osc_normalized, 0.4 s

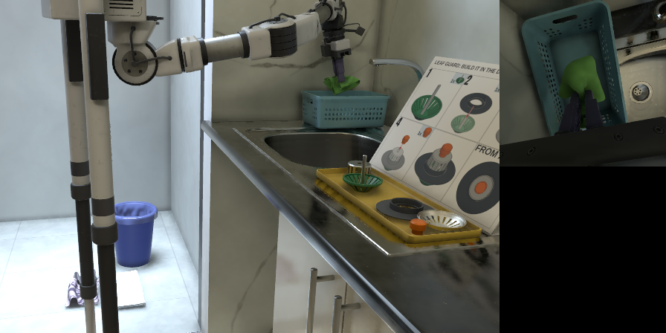R 925 106 1017, 23 -5 -97, -16 -99 1, 9. Base. Camera -88 -1278 1196, 43 86 -28, 90 -44 4

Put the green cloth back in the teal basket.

[0.153, 0.043, -0.508, 0.000, 0.000, 0.000, 0.92, 0.000, 0.000, 0.000]
